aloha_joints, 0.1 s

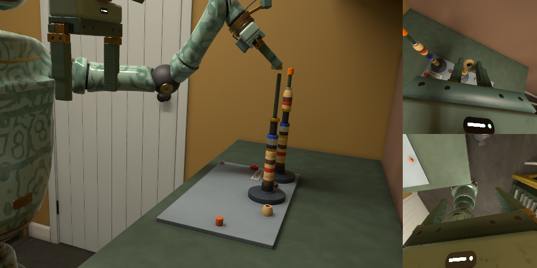R joints 140 37 -103 93 -101 126 -169, 462 -192 360, 0 0 -100, 0 -100 0, 110. L joints 92 31 -30 77 79 -125 -113, 681 344 393, 72 12 -69, 17 -99 1, 28. Torso joints 301. Base. Camera 764 -660 428, -26 94 -24, 96 28 6
[1.600, 0.541, -0.531, 1.341, 1.374, -2.175, -1.965, 0.25, 2.438, 0.645, -1.803, 1.615, -1.770, 2.192, -2.957, 1.00, 0.301, 0.000, 0.000, 0.000]

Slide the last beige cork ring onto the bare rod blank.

[1.593, 0.534, -0.536, 1.312, 1.329, -2.117, -2.009, 0.15, 2.437, 0.645, -1.803, 1.615, -1.770, 2.193, -2.957, 1.00, 0.301, 0.000, 0.000, 0.000]
